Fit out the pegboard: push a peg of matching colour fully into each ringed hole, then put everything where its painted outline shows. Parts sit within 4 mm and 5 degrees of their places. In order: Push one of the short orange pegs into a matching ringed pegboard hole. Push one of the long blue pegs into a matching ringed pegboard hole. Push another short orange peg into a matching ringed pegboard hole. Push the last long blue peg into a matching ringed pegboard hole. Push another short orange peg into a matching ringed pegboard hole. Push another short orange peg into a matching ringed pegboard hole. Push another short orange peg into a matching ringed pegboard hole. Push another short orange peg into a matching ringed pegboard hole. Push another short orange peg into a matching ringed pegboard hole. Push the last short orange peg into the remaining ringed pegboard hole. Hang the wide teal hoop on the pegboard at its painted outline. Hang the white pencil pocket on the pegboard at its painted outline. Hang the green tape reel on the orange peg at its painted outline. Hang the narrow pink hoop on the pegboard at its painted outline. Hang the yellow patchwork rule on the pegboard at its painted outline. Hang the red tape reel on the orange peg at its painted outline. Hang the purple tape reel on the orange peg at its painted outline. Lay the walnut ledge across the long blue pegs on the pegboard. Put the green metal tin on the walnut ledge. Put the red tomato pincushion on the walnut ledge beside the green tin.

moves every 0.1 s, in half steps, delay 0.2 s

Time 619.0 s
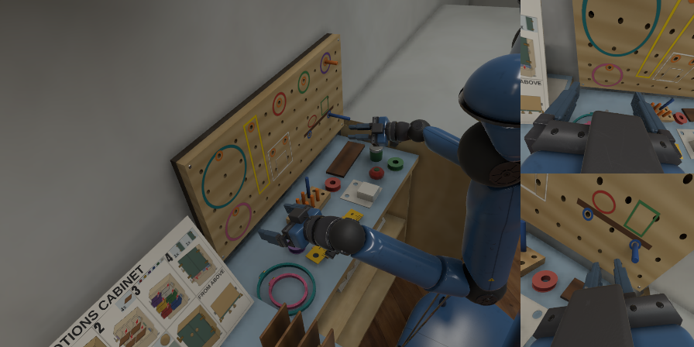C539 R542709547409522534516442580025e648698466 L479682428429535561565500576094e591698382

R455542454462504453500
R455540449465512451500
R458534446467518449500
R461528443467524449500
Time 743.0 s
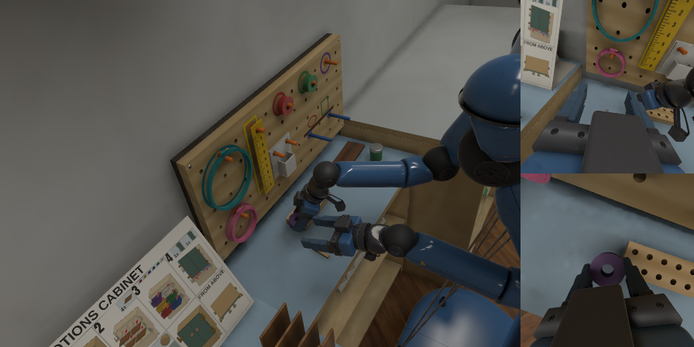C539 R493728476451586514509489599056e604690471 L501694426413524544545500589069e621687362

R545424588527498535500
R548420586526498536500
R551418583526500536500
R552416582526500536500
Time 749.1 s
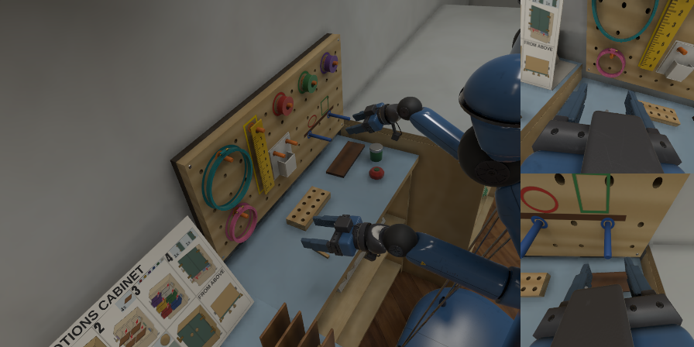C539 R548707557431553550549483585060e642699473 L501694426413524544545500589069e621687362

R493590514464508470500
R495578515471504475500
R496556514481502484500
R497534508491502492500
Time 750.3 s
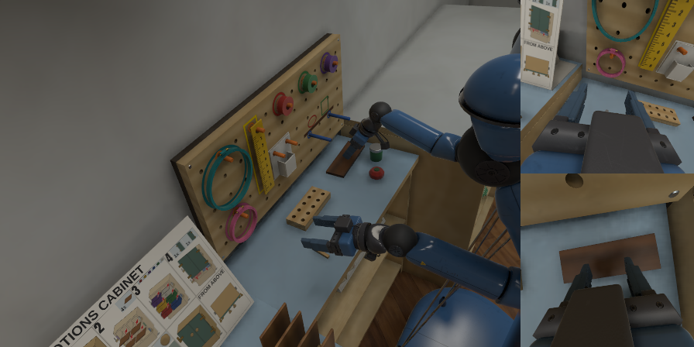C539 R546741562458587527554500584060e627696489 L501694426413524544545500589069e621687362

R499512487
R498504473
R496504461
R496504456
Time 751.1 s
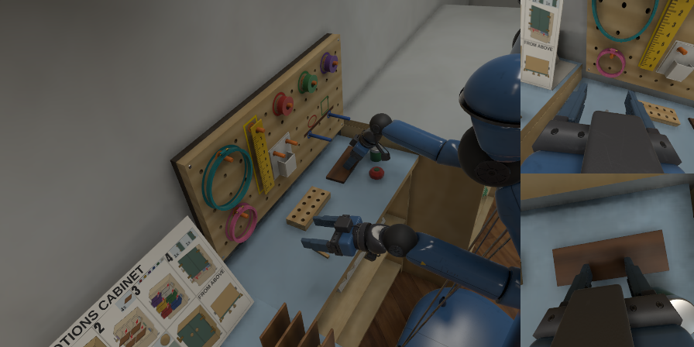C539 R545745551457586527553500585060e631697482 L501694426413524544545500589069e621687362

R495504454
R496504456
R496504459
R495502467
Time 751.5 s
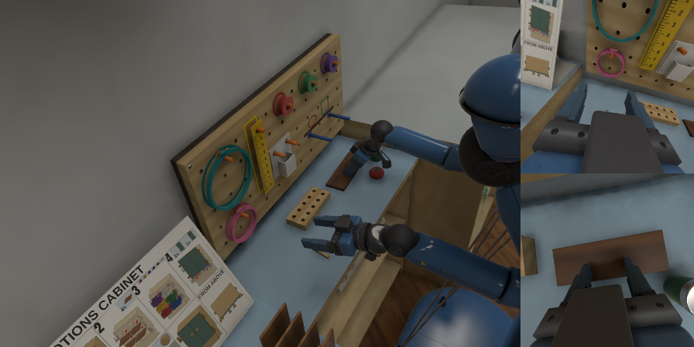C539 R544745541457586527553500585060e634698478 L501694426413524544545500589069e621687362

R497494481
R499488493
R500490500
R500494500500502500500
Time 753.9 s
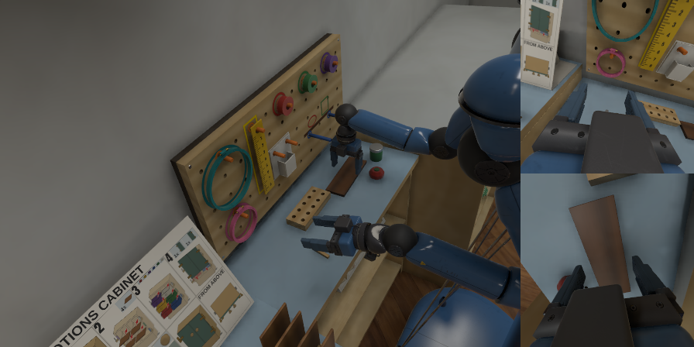C539 R540739538499600500417499555086e607688495 L501694426413524544545500589069e621687362

hold
hold
R503510500
R504522499
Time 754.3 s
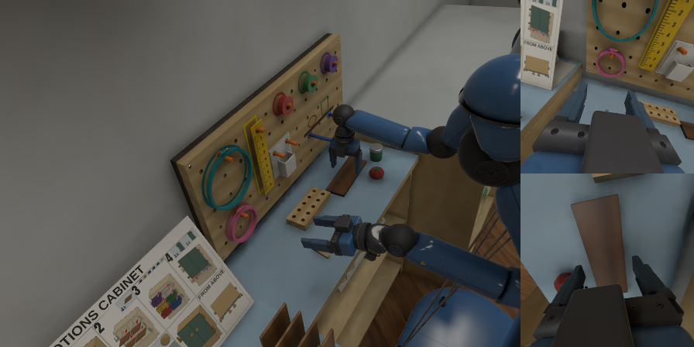C539 R540740538500600500415500553086e607688495 L501694426413524544545500589069e621687362

R502532499
R500538500
R500532500
R500520500
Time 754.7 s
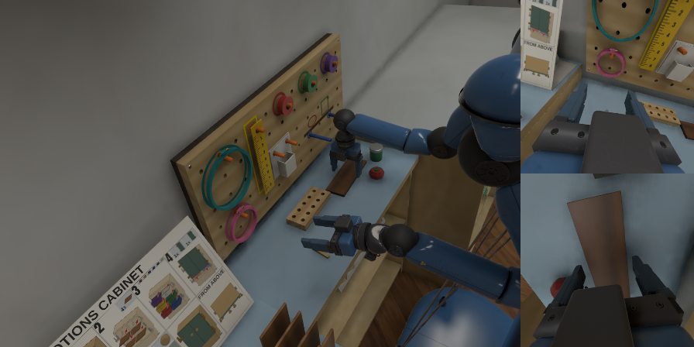C539 R540745538500600500415500553086e608689495 L501694426413524544545500589069e621687362

R502510499
hold
hold
R500498500500500500482
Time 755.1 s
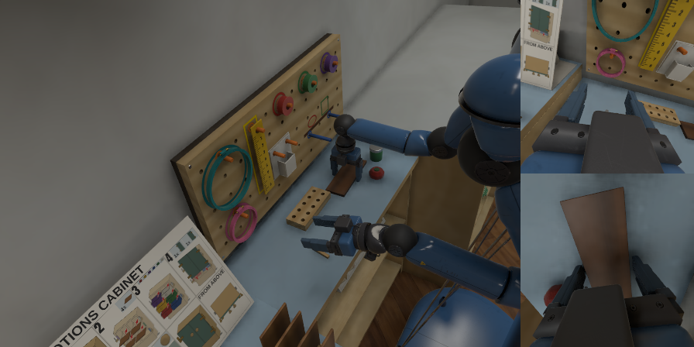C539 R540749538500600500415500553086e608689495 L501694426413524544545500589069e621687362

hold
hold
hold
R500500500
hold
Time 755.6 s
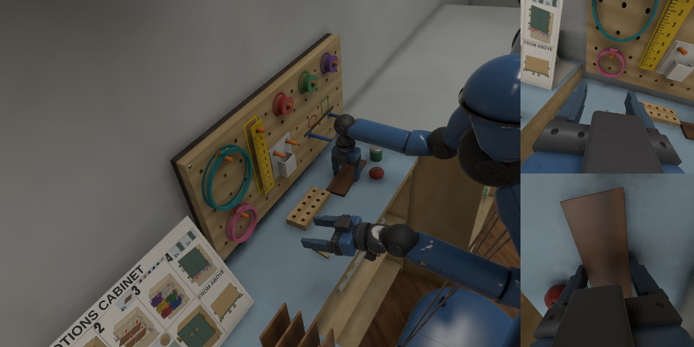C539 R540749538500600500415500553073e608689495 L501694426413524544545500589069e621687362

hold
R500500500500500500490
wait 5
R500496500 L500496500
R500486500e500488500 L500486500e499488498
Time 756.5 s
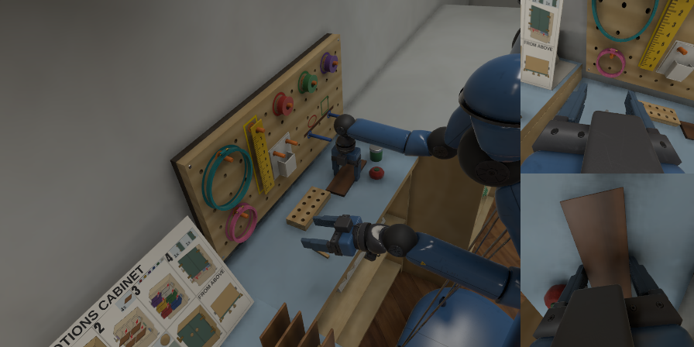C539 R540749538500600500415500553073e608689495 L501694426413524544545500589069e621687362

R500472500e500470500 L500472500e499472498
R500460500e500460500 L500460500e499460498
R500450500e500458500 L502452499e498460501
R500446500e500460500 L502448499e498462501
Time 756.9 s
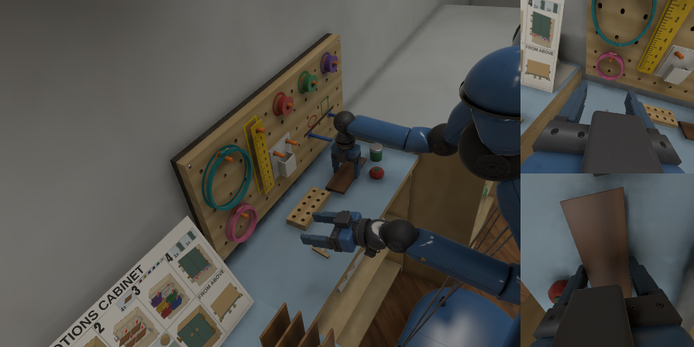C539 R540745538500600500415500553073e608686495 L500689426413524544545500589069e621684361

R500454500e500460500 L500454500e498462501
R500460500e500460500 L500460500e499460498
R500462500e500460500 L500462500e500460500
R502462499e500460500 L500464500e500460500
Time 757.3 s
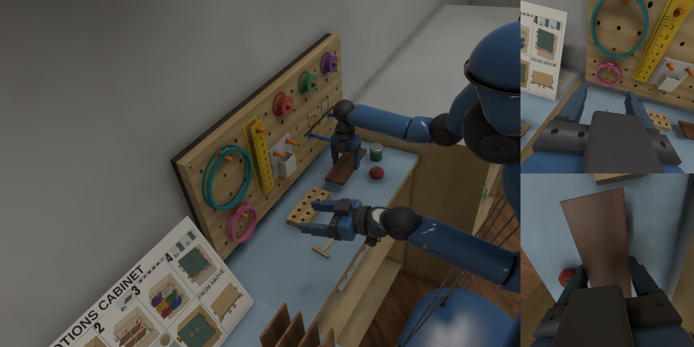C539 R540733538500600500415500553073e608674495 L501677426413524544545500589069e621673362

R502460499e500460500 L500462500e500460500
R500460500e500460500 L500460500e500460500
R500460500e500460500 L500460500e500460500
R500460500e500460500 L500462500e500460500
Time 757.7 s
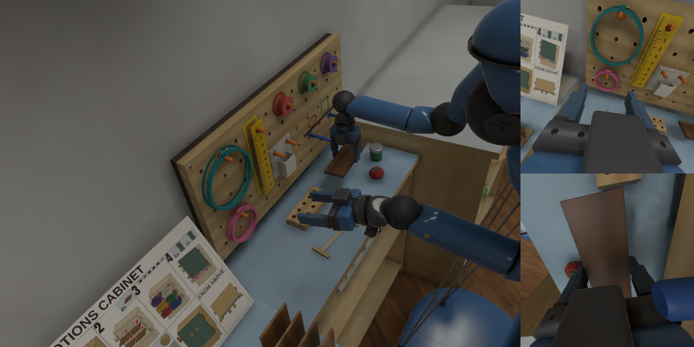C539 R540724538500600500415500553073e608665495 L501669426413524544545500589069e621664362

R500468500e500460500 L502468499e502460499
R500480500e500468500 L502480499e502468499
hold
hold
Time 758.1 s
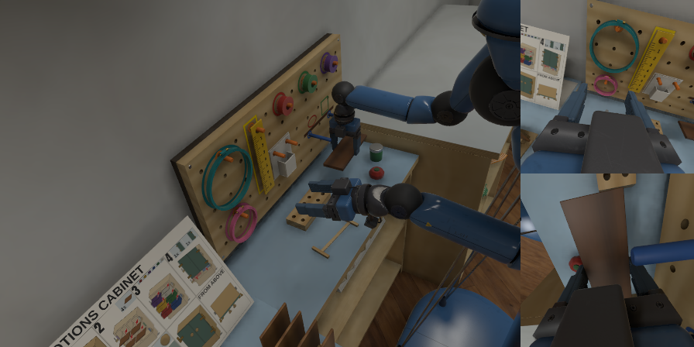C539 R540718538500600500415500553073e608659495 L501662426413524544545500589069e621657362

hold
hold
hold
R509482495
R519462489501502502500
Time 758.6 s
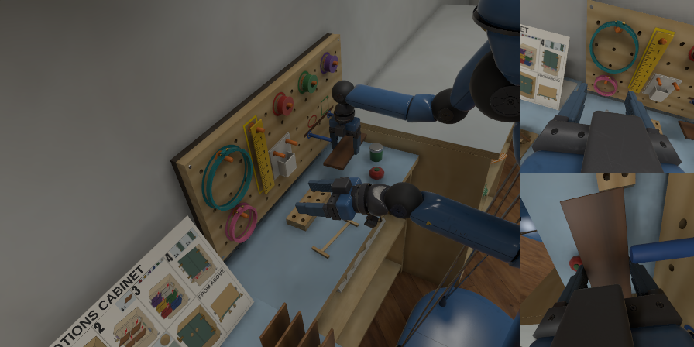C539 R540718538500600500415500553073e608657495 L501662426413524544545500589069e621655361

R531436481504504505500
R538416477504504507500
R526416491501504504500
R502426509500504500500
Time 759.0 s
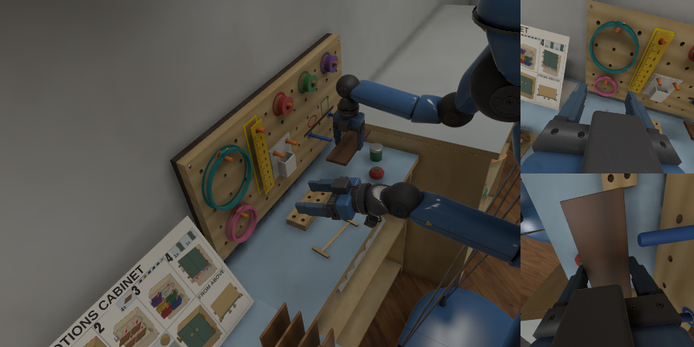C539 R545707535497600502416496555073e615661490 L500662426413524544545500589069e621655361

R466442534499504496500
R444460551495504494500
R447482546495504494500
R462500530
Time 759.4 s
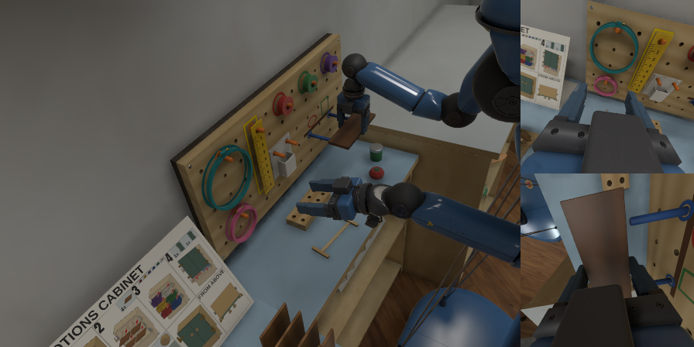C539 R545693537497600503418496557073e610658494 L501662426413524544545500589069e621655361

R484504512500500500500 L502498499
R498498501
hold
hold
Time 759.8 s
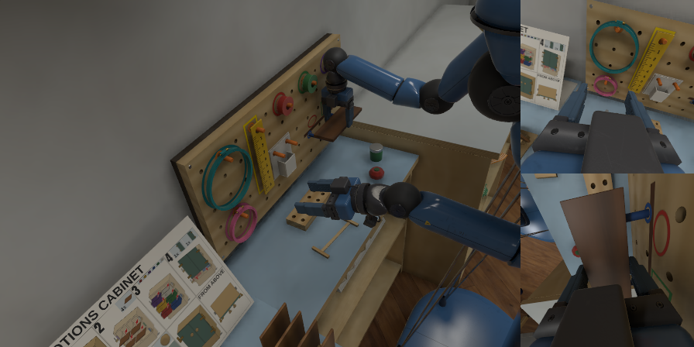C539 R536692545500600500419500558073e601651501 L500662426413524544545500589069e621655362

R493508504
R487516509
R490520506502498499500
R494520502502498499510
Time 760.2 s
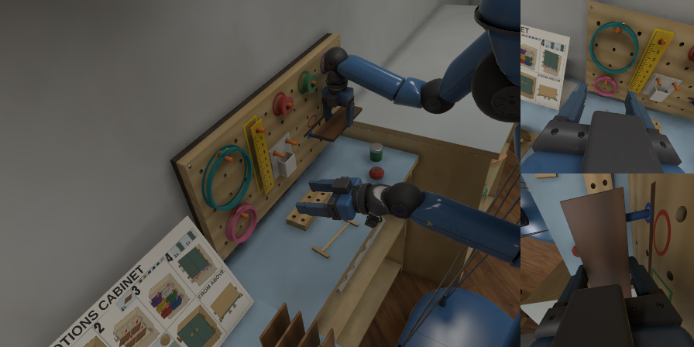C539 R535693545500600500419500558073e600651502 L501662426413524544545500589069e621655362

R498510501500500500509
hold
hold
hold
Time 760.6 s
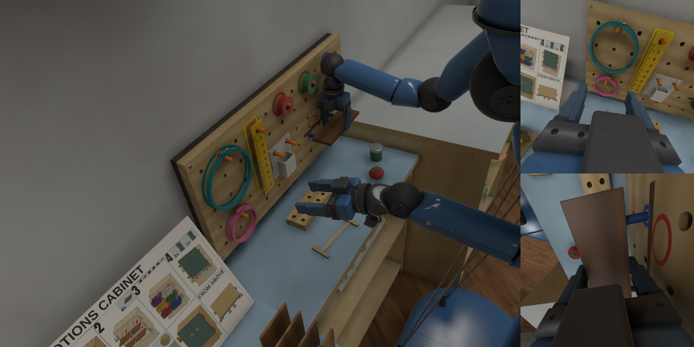C539 R534697546501600500418500558074e599650502 L501662426413524544545500589069e621655362

hold
hold
hold
R502496499505500506500
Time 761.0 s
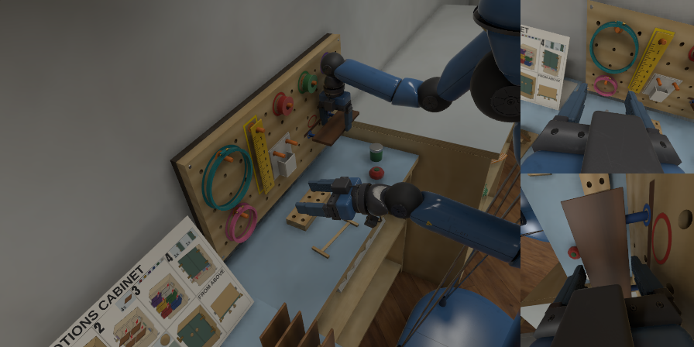C539 R534697546501600500418500558082e599650502 L501662426413524544545500589069e621655362

R502492499510500515500
R503484497518500527500
R505476496527500540500
R509476492535500549500
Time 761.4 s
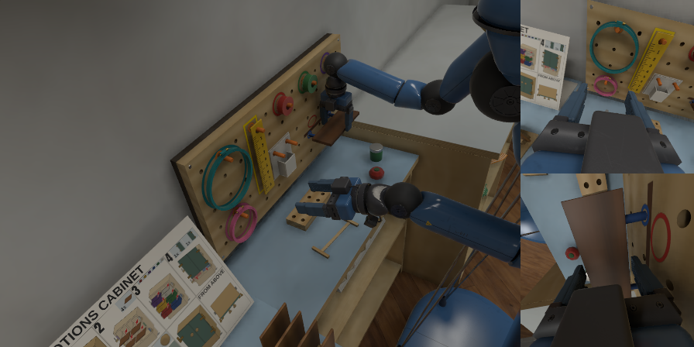C539 R534695546492600506419490558082e605655498 L500662426413524544545500589069e621655362

R512478492539500554500
R512480492537500552500
R510482494532500546500
R503488497522500531500
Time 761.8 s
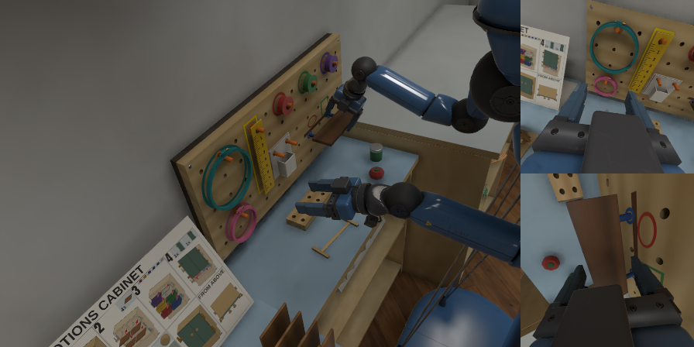C539 R536690545457585531431447549082e627665483 L501662426413524544545500589069e621655362

R497494503513500518500
R487498509505500509500
R481500514503500503500
R478500514
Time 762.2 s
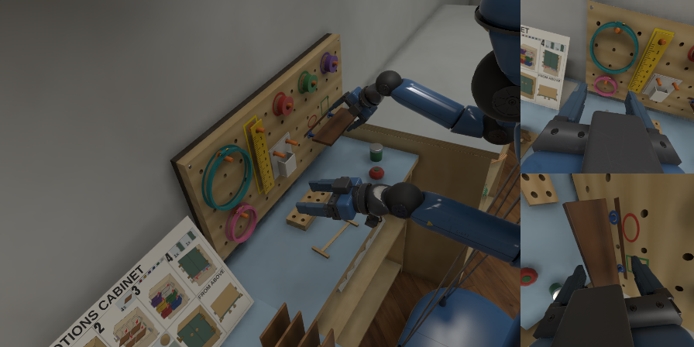C539 R537688544441569542444427540082e635667477 L501662426413524544545500589069e621655362

R478500514
R481500514
R482500513
R488498508
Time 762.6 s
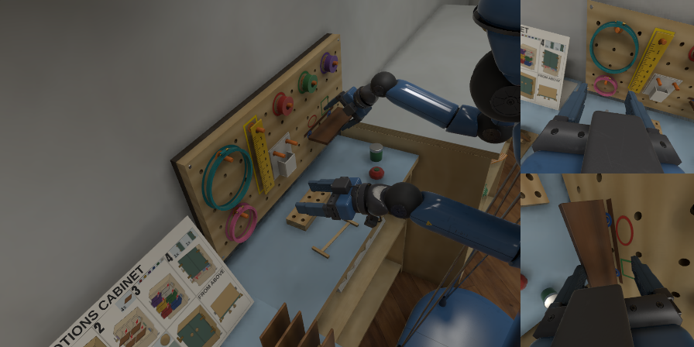C539 R532688547441568543444427539082e632666479 L501662426413524544545500589069e621655362

hold
hold
hold
R515496490
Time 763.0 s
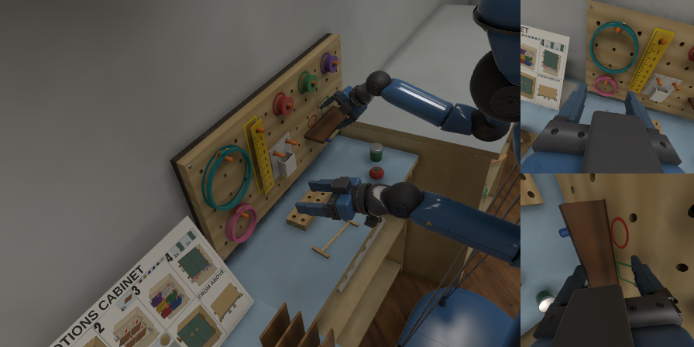C539 R530688549441568543444427540082e630666481 L501662426413524544545500589069e621655362

R531494481500500500484
R544496478496502501500
R555502478490508504500
R569520488481520506500
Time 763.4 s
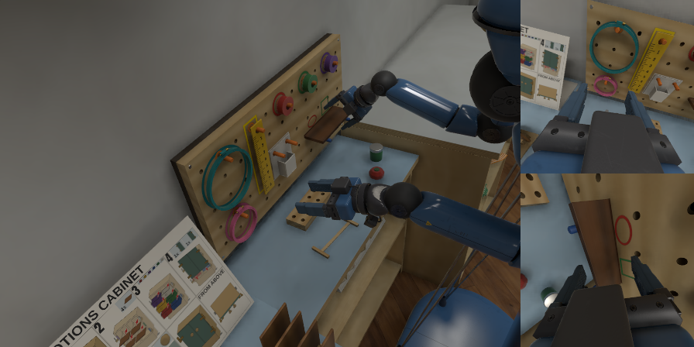C539 R534687546440568542445427540082e633666479 L500662426413524544545500589069e621655362

R574542500472530508500
R566556512464536510500
R555564518459540511500
R544566520459542511500
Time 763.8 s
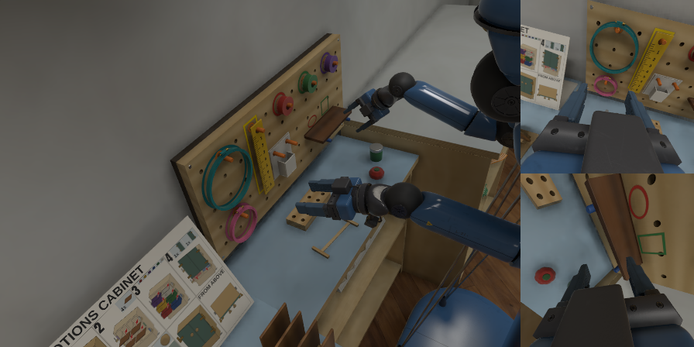C539 R551695545445573539460435565066e644667472 L501662426413524544545500589069e621655362

R537566524458542510500
R534566526457542508500
R529564528458542510500
R529562530458544510500
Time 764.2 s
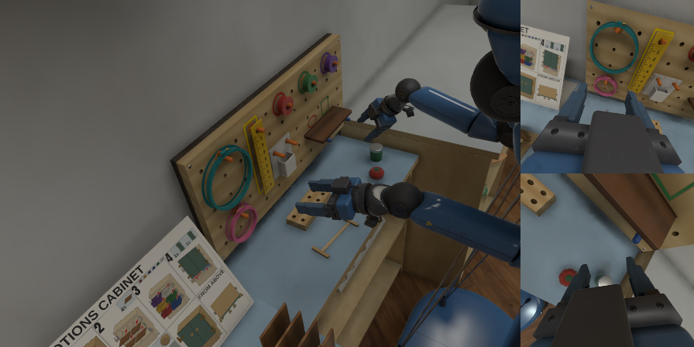C539 R560710550450581531491459591066e643667473 L501662426413524544545500589069e621655362

R532560533460544508500
R533554535464538507500
R530546532470532505500
R524536522479522503500
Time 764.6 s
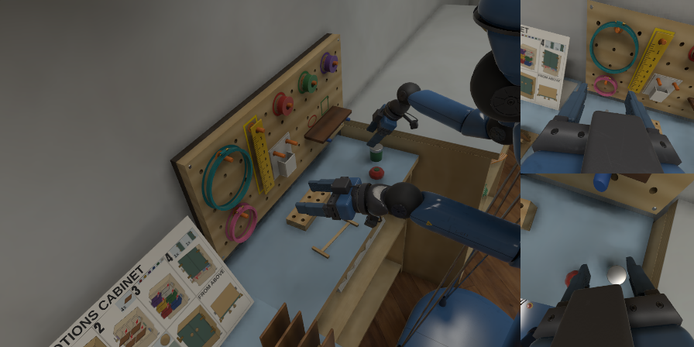C539 R566722557452585522521486597066e640667477 L501662426413524544545500589069e621655362

R516526512489512502500
R508512506
hold
hold
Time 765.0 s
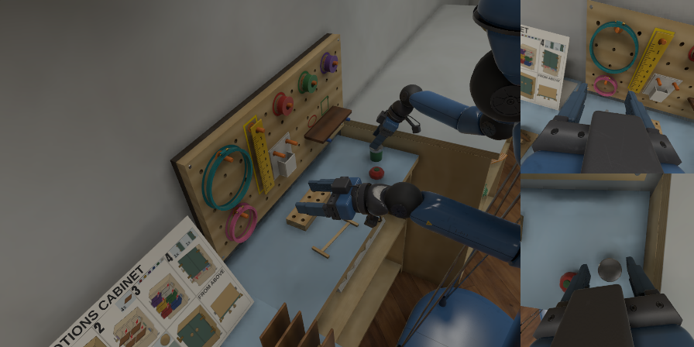C539 R570730561453586517535501594066e637666482 L501662426413524544545500589069e621655362

R502514499
R502530499
R502542499
R500548500
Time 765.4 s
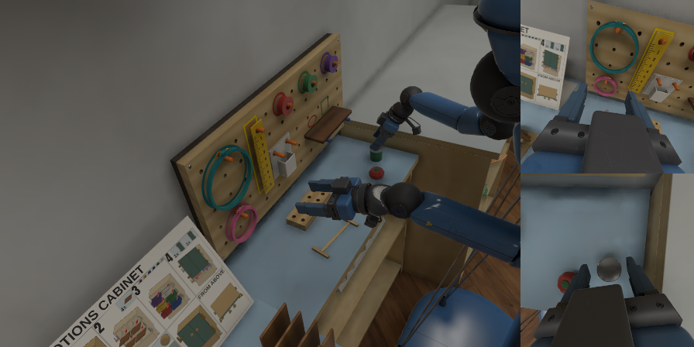C539 R571733561453586517535500594066e637666483 L501662426413524544545500589069e621655362

R500542500
R500528500
R502514499
hold
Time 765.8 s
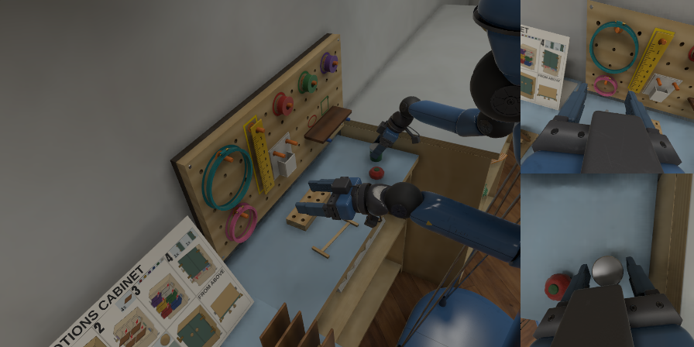C539 R570741561453586517535500594066e636666484 L501662426413524544545500589069e621655362

hold
R500500500500502500480
hold
hold
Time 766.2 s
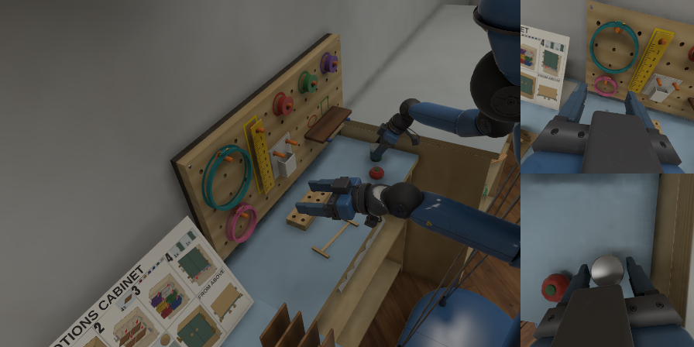C539 R571743561453586517535500594066e636666485 L501662426413524544545500589069e621655362

hold
hold
hold
hold
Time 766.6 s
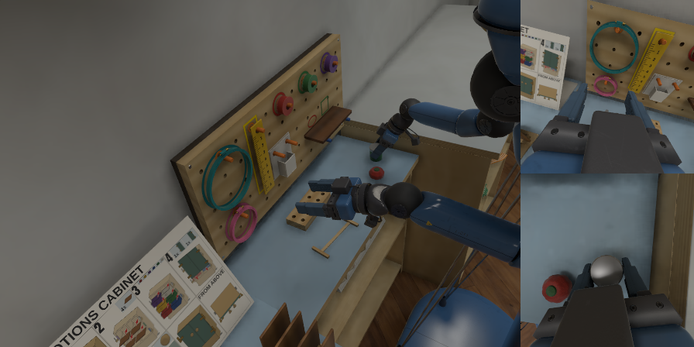C539 R571742561453586518535500594051e636666485 L501662426413524544545500589069e621655362

hold
R500484500500500497493
R499462498500500497504
R491426492500502497500
R486396483502504496500
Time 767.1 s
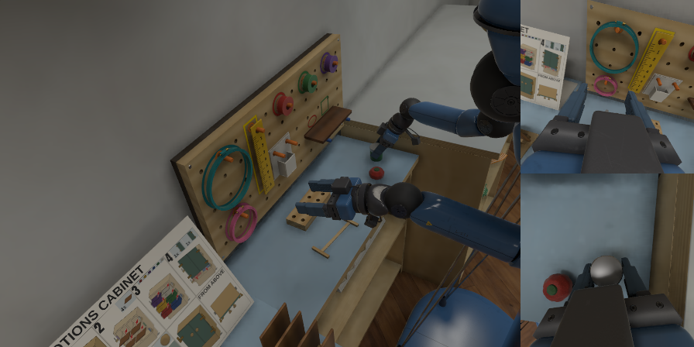C539 R571740561454587518535500593051e636666483 L501662426413524544545500589069e621655362

R482378476503508495500
R475370471503512495500
R469368474502516496500
R459368480500516500500
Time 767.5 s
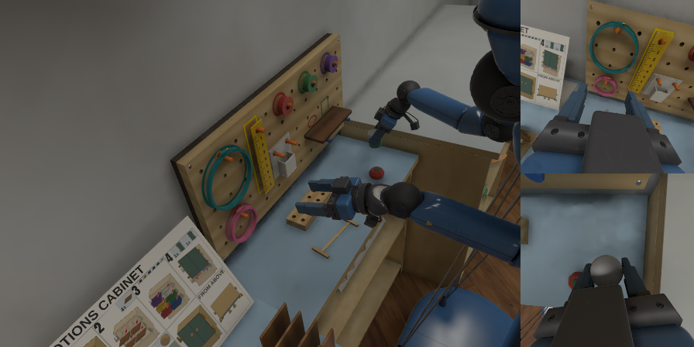C539 R568720558457588521539497592051e638667479 L501662426413524544545500589069e621655362

R440378491500516503500
R420392503500518506500
R404418514498516507500
R399450521498510507500
